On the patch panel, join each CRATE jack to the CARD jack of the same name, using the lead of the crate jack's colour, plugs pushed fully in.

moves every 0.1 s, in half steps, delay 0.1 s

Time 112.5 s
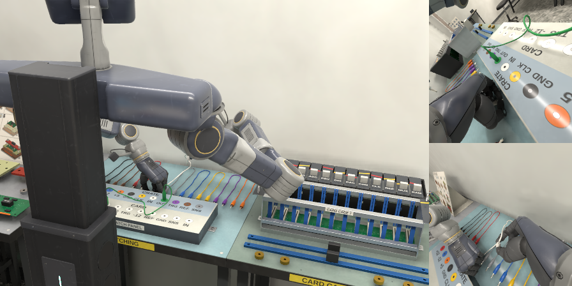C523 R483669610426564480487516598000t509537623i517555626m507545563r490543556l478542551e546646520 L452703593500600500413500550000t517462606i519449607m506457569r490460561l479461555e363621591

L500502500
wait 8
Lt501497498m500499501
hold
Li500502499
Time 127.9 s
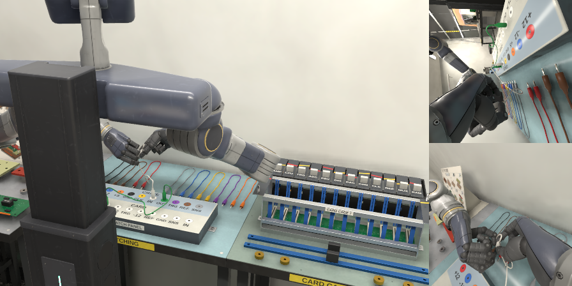C523 R440670614426564479486516598000t509539623i517556625m506545563r490543556l478542551e533643539 L438677612574561527465500594006t517468606i518438608m506457573r490459566l479461558e341636569

L494492494
L483484491
L470470487e477484486
L462454481e470476482
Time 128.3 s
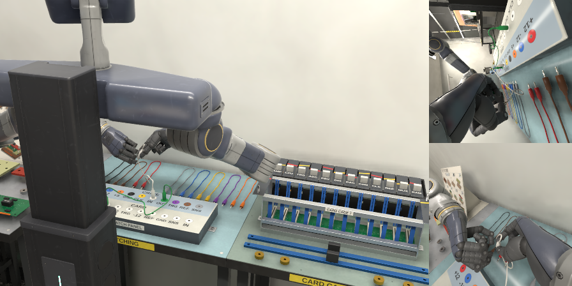C523 R440670614426564479486516598000t509539623i517556625m506545563r490543556l478542551e533643539 L435675611574561527465500594006t517468606i518439608m506456574r490459566l479461560e340635568

L463454483e472476480
L473462487
L484478493
L496490496
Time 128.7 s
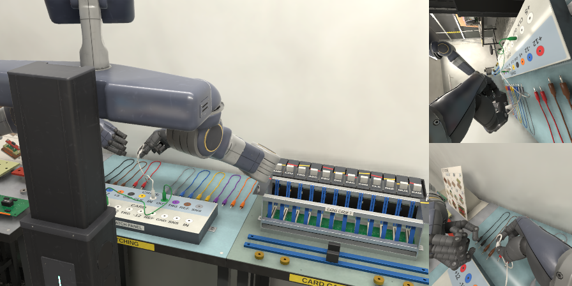C523 R440670614426564479486516598000t509539623i517556625m506545563r490543556l478542551e533643539 L428666608574561527465500594006t517468606i518439608m506456574r490459566l479461560e334631564

hold
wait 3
R501496496
R507484487501496496500
R514468477503492492500
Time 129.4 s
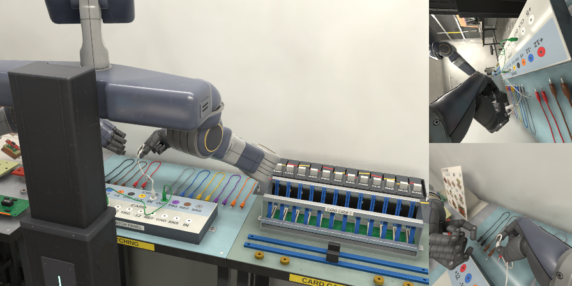C523 R440670614426564479486516598000t509539623i517556625m506545563r490543556l478542551e533643539 L428666608574561527465500594006t517468606i518439608m506456574r490459566l479461560e334630563

R524452462504488487500 L507500496497496506500
R533444445504486484500e540460492 L516502496494490511500
R544458428503486483500e548466475 L525502494491484517500
R550478417503488486500e547484456 L531504494489478523500
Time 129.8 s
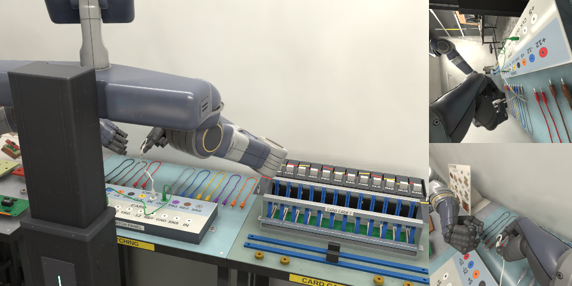C523 R445661606434571476480515597000t509539623i517556625m506545563r490543556l478542551e539637538 L429666608571565528462501593006t517468606i518439608m506456574r490459566l479461560e334629564

R553490414504488487500e545496444 L537506494486476525500
R554498413501488487500e543500438 L537508494486476525500
R553500414501488487500e540496435 L537510494484476524500
R553498414503488489500e537496429 L537510494483476523500
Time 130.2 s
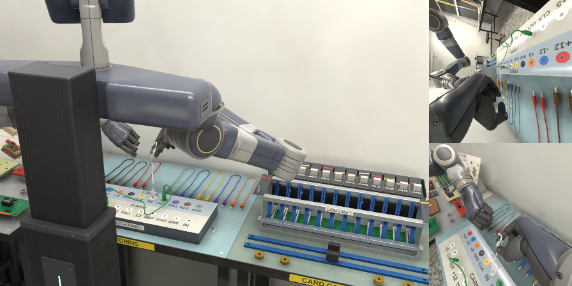C523 R457658588445579473474515595000t508539623i518556625m506545563r490543556l478542551e550635526 L436668608552579532447501585006t517468606i518439608m506456574r490459566l479461560e336621571

R553498414503488489500e536494425 L537512494482476524500
R551498413501488487500e533492422 L538514496480474523500
R551498413501488487500e526490418 L538518496480474520500
R553498414503490489500e519492408 L538522493482474518500
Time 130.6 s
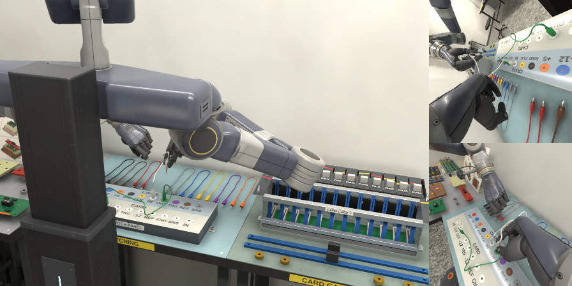C523 R468658569454584470467515593000t508539623i518556625m506545563r490543556l478542551e557634510 L443672607531591527432502573006t517468606i518439608m506456574r490459566l479461560e344613581

R553498414503490489500e513490402 L540524494480472517500
R551502415501488487500e507488402 L540526494480472517500
R544518425503490489500e495494404 L541530496480472514500
R534536441501492490500e485506411 L541534496480470511500
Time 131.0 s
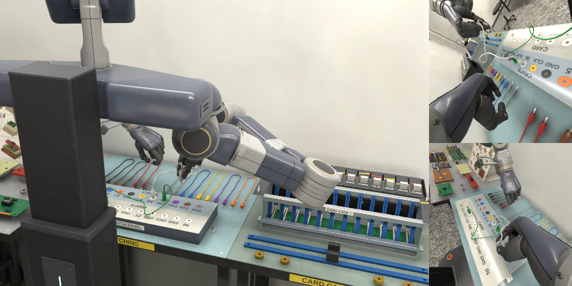C523 R479658553463588469463516591000t508539623i518556625m506545563r490543556l478542551e560632488 L450677606516597519420501559006t517468606i518439608m506456574r490459566l479461560e355609589

R519554468e479518439 L540536494480470511500
R504566490e480524466 L538536496482472510500
R499568499e483524480 L531530497486478506500
R500558500 L520520497490484504500
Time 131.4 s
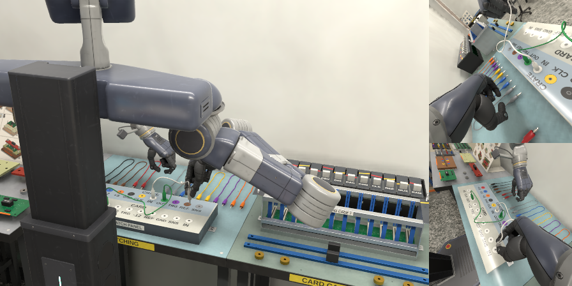C523 R485670543469590469459517590000t508539623i518556625m506545563r490543556l478542551e556635473 L460686605502600504407500538006t517468606i518439608m506456574r490459566l479461560e366610595

R499544499 L508508497
R497528497
R500514497
hold
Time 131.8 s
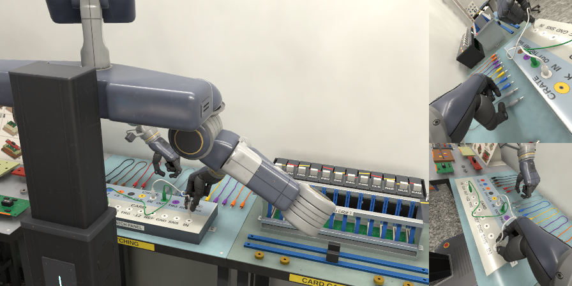C523 R485680543469590468459518590000t508539623i518556625m506545563r490543556l478542551e554638470 L463689604500600500405500531006t517468606i518439608m506456574r490459566l479461560e369611596

hold
hold
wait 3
R497498500
hold
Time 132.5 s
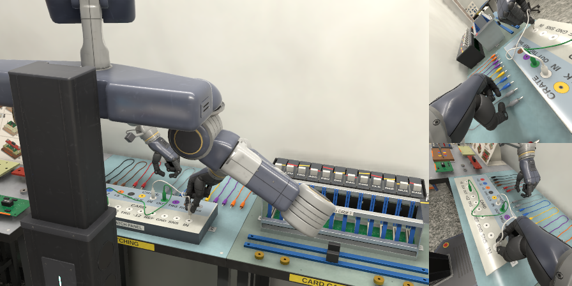C523 R485681543469590469459518590000t508539623i518556625m506545563r490543556l478542551e553638470 L463689604500600500405500531006t517468606i518439608m506456574r490459566l479461560e369611596

R497500500
hold
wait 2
R497500497
R496502496
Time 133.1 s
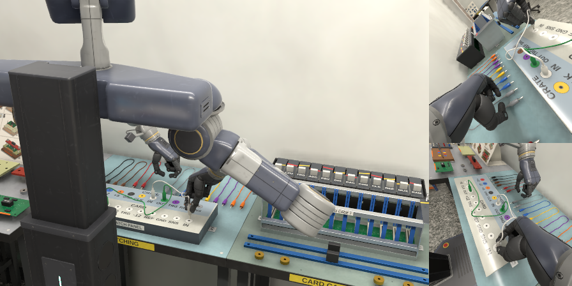C523 R485681543469590468459518590000t508539623i518556625m506545563r490543556l478542551e553638470 L463689604500600500405500531006t517468606i518439608m506456574r490459566l479461560e369611596

R499504496
R500508497
R499508499
R499508499
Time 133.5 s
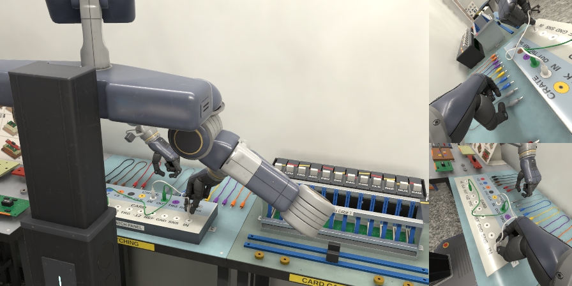C523 R485682543469590469459518590000t508539623i518556625m506545563r490543556l478542551e553639470 L463689604500600500405500531006t517468606i518439608m506456574r490459566l479461560e369611596

R499508499
R499508499
hold
hold
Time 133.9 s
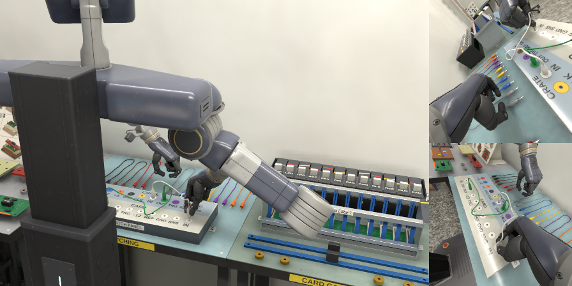C523 R485683543469590469459517590000t508539623i518556625m506545563r490543556l478542551e553639469 L463688604500600500405500531006t517468606i518439608m506456574r490459566l479461560e369611596

hold
R501510499t510527488i504473486
R500514497
R500516497t510526489i504474487
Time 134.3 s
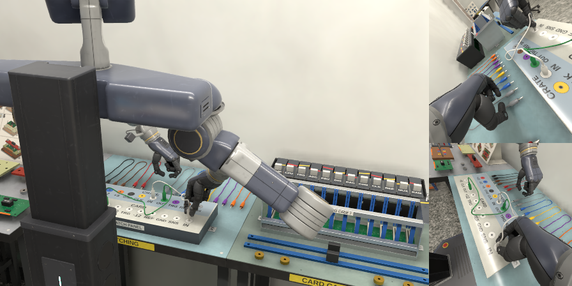C523 R485684543469590469459517590000t508539623i517556625m506545563r490543556l478542551e553639469 L463689604500600500405500531006t517468606i518439608m506456574r490459566l479461560e369611596

R500516497
R501516499i504475488
R503518497
R501518496t509526489i504476488
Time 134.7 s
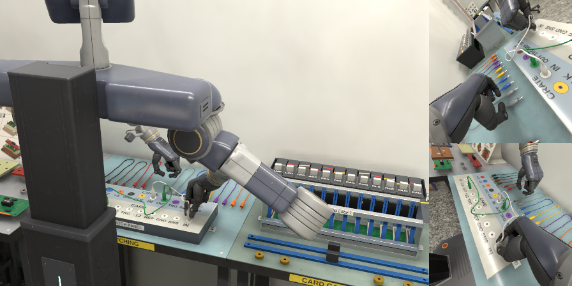C523 R484685543469590469459517590000t508538623i517555625m506545562r490543556l478542551e552640469 L463688604500600500405500531006t517468606i518439608m506456574r490459566l479461560e369611596

R501518496
hold
hold
hold
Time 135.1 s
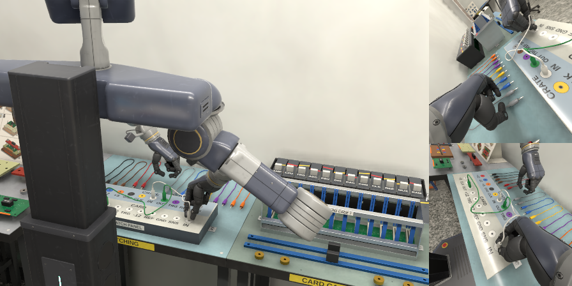C523 R484687543469590469459517590000t505539623i518553624m506545562r490543556l478542551e552640469 L463689604500600500405500531006t517468606i518439608m506456574r490459566l479461560e369611596

hold
R501510499t514532485i505472484
R501514499t514534484i505470483
R503516497i505470482
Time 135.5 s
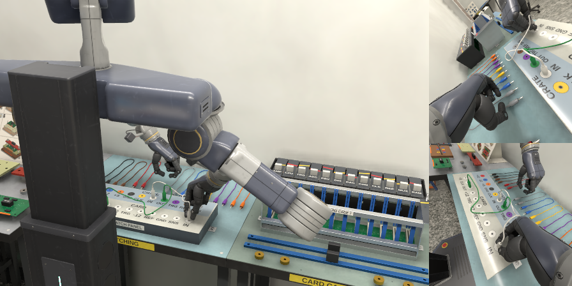C523 R484687543469590469459517590000t504539622i518552624m506545562r490543556l478542551e552640469 L463688604500600500405500531006t517468606i518439608m506456574r490459566l479461560e369611596

hold
hold
Rt512513494i504479487
R513506490i504482488
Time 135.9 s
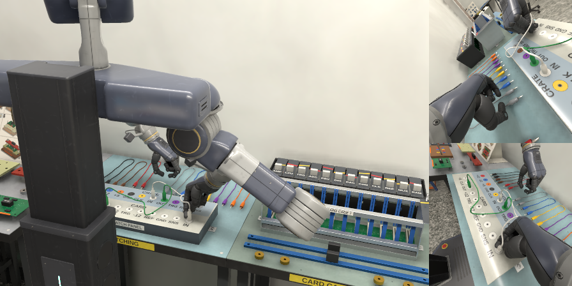C523 R483688544468590469459517590000t507558615i519542620m506547562r490543556l478542551e551641469 L462689605500600500405501531006t517468606i518439608m506456574r490459566l479461560e369611596

Rt511512494
hold
R506502494500500500500t510503499i502491494m500497503r500499502l501499502
R500500497t508485506i499509502m500496506r500499503l501497504
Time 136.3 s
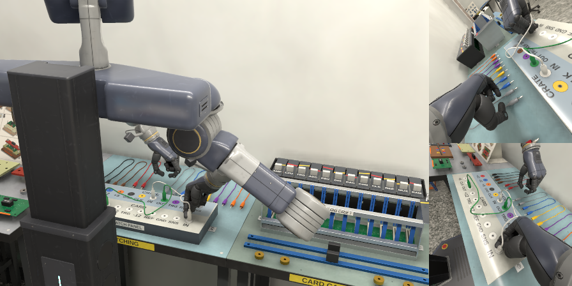C523 R483688544468590469459517590000t507558615i519542620m506547562r490543556l478542551e551641469 L462689604500600500405500531006t517468606i518439608m506456574r490459566l479461560e369611596

R500500497t505472508i496523505m500497510r500498508l501498505
R501500496t505472508i496525505m500498507r500499505l501498507
Rt507472507 L500498497
R496500490500498500500t510472507i498509502m500500502r500500502
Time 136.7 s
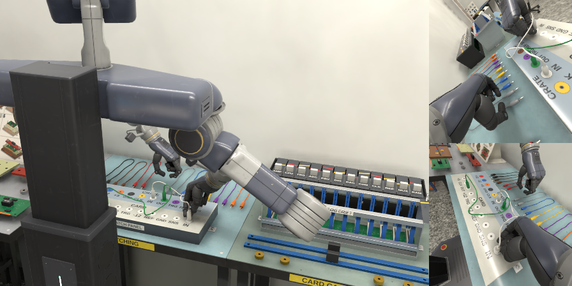C523 R483688545468590469460516590000t508547618i516561624m506544571r490541563l479539557e552642470 L463689604500600500405500531006t517468606i518439608m506456574r490459566l479461560e369611596

Rt512469507i499505501r500500502
Rt513467507i499504501m500500502
Rt515465506m500500502r500500502
R493498482t516463506i499504501r500499501
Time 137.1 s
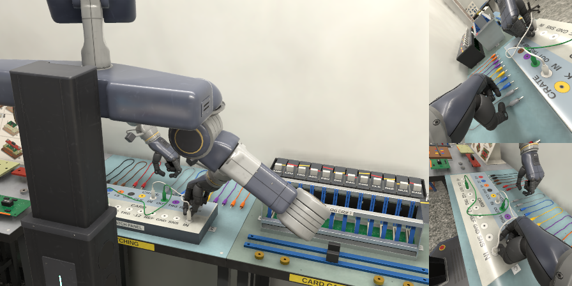C523 R484688546468590470459515590000t510542619i515564625m506544572r490541565l479539559e552642471 L463689605500600500405500531006t517468606i518439608m506456574r490459566l479461560e369610596

R494486480t518461505m500500502r500499501
R499468479t520462504
R510446487t520474501i500499500
R530432504t495511500
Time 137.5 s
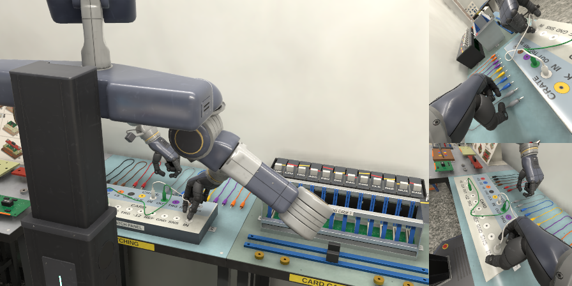C523 R484683544468590469459516590035t527506625i514568626m507544574r490540566l479539559e552640470 L463688604500600500405500531006t517468606i518439608m506456574r490459566l479461560e369610596

R535430507506494500500t489522500i501498499
R533436504513488499500t488522500i500498500
R517458497518482496500t494513499i500499500
R500480492524478496500
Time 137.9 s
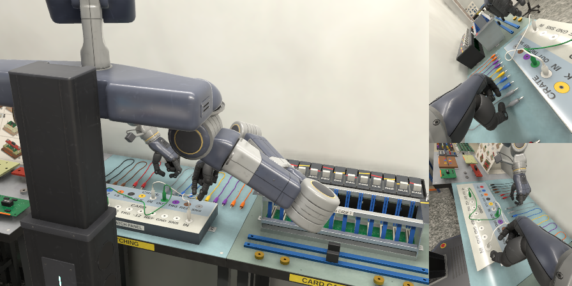C523 R491669545471592474454511588016t517524625i515566625m507544574r490540566l479539559e555635469 L463689604500600500405500531006t517468606i518439608m506456574r490459566l479461560e369611596

R492496489525476497500
R489502489525476497500
R486508489525476497500
R484510490525476494500
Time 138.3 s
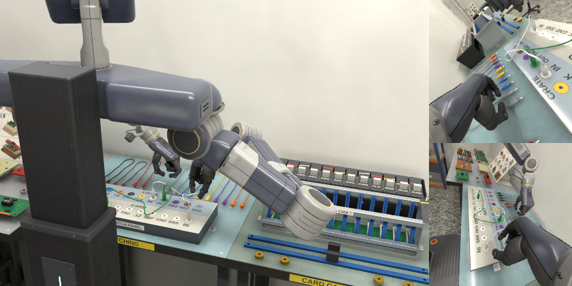C523 R490668544477596487439496579012t515528624i515566626m507544574r490540566l479539559e552636463 L463688604500600500405500531006t517468606i518439608m506456574r490459566l479461560e369611596

R484508490525476494500
R486508489525476497500
R486508489525476497500e492488475
R487508490523478497500e506472480
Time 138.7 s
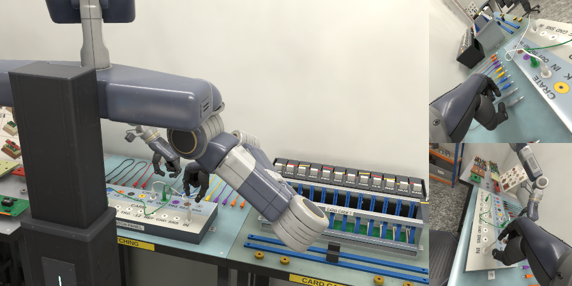C523 R487671542481598502425484564012t515528624i515566626m507544574r490540566l479539559e547639457 L463688604500600500405500531006t517468606i518439608m506456574r490459566l479461560e369611596

R490506490517484497500e507474487
R493506493511488497500e506484492
Re504494499
hold
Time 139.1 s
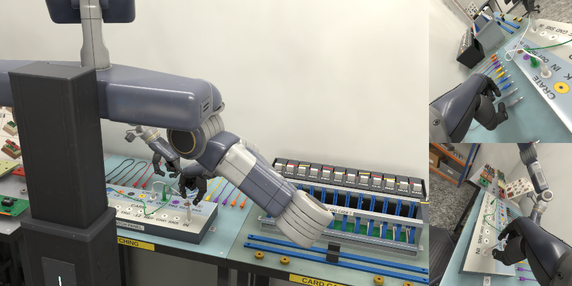C523 R485672541482598511418479553012t515528624i515566626m507544574r490540566l479539559e548633454 L463688604500600500405500531006t517468606i518439608m506456574r490459566l479461560e369611596

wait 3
Rt504502500i500503500m500500501
Rt527514497i499522500m499501514r500499505l500500501
Rt546533485i501549492m497530546r498509535l500500514
Rt547550469i505564479m495582544r493551554l492521540
